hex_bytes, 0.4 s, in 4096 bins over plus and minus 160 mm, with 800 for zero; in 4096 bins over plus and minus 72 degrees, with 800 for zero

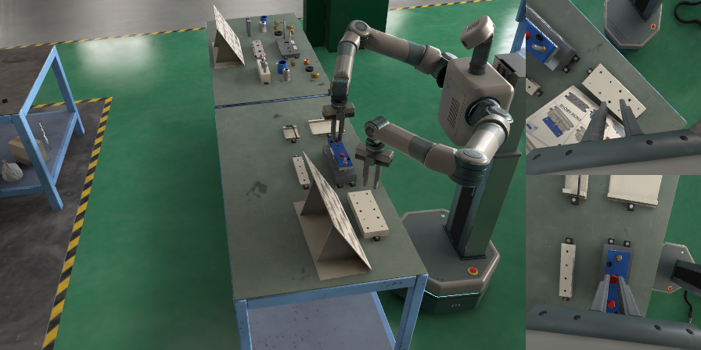R 268 1220 1741, -1 100 0, 99 1 13, 18. L 355 1198 1393, 0 100 0, 87 0 -50, 30. Base. Camera 1360, -3 63 78, 100 5 0

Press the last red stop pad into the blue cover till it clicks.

7FF80584B800800800FFF800800800800800800C47800800800
